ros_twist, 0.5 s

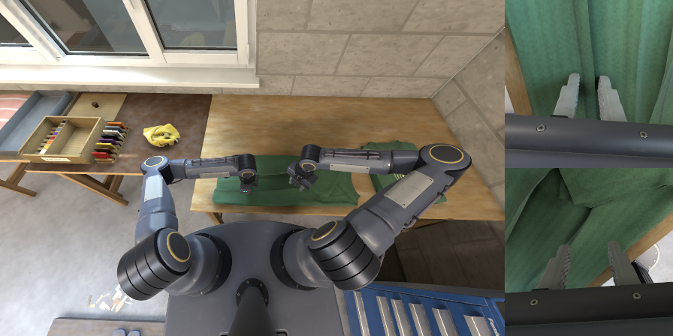R 353 -209 847, 0 0 -100, -72 -69 0, 42. L 370 3 780, 0 0 -100, 98 -18 0, 21. Base. Head -2 61. Camera 39 -4 1583, 48 -2 -88, -4 -100 0

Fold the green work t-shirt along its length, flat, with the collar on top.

right_twist: {linear: {x: 0.000, y: 0.000, z: 0.000}, angular: {x: 0.00, y: 0.00, z: 0.00}}
right_gripper: {position: 0.042}
left_twist: {linear: {x: 0.000, y: 0.000, z: -0.001}, angular: {x: 0.00, y: 0.00, z: 0.00}}
left_gripper: {position: 0.015}
cmd_vel: {linear: {x: 0.000, y: 0.000}, angular: {z: 0.000}}
head: {pan: 0.00, tilt: 0.00}
